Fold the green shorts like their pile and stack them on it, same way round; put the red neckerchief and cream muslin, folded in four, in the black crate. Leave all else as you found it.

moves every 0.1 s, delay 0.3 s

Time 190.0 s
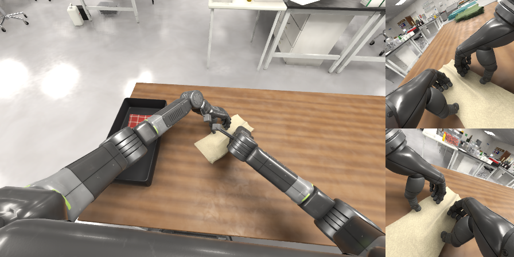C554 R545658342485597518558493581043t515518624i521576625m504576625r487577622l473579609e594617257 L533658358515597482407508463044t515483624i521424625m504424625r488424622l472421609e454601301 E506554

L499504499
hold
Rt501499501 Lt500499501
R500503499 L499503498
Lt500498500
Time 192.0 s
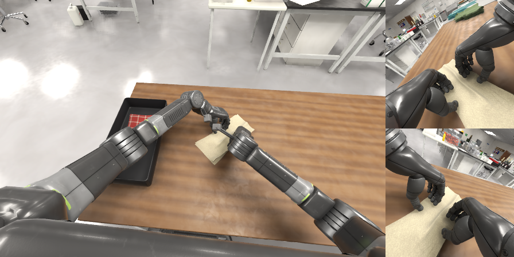C554 R545658342485597518558493581026t516525624i521567625m504566625r487564622l472567609e594617257 L533658357515597482407507463027t516477624i521435625m504435625r488436622l472433609e455601301 E506554

R500503500t499505500i500496500m500496500r500494500l500495500 Lt499495500i500506500m500505500r500506499l500505500
R500504499t500505500i500495500m500496500r500494500l500495500 Lt499494500i500506500m500505500r500506499l500505500
Rt500506500i500495500m500496500r500494500l500495500 Lt499494500i500506500m500505500r500506500l500505500
R499503498t500506500i500495500m500496501r500494500l500495500 Lt499494500i500506500m500505500r500505500l500505500
Rt500506500i500495500m500496501r500501500l500495500 Lt499494500i500507499m500505500r500505500l500505500
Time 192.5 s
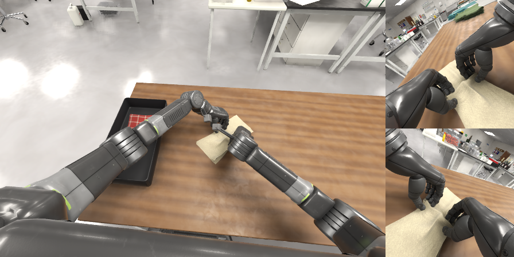C554 R545658342486597518558493581013t515531625i521560625m504558625r487556622l472559609e594617257 L534658357515597482407508464012t516471625i521444626m504443625r488445622l472441609e454602301 E506554

Rt500506499i500495500m500496500l500495500 L498504499t499494500i500506498m500505500l500506500
R500504498t500506500i500494500m500495500l501496500 Lt500492500m500505500
Rt500507500i500494499m499500500 Lt500488497i499506498m500503499
Rt500506499m500499499 Lt502472488i498515493m501508496
Rt501520492i499488495m500494497r500499499l500499500 Lt505459478i497524488m501512493
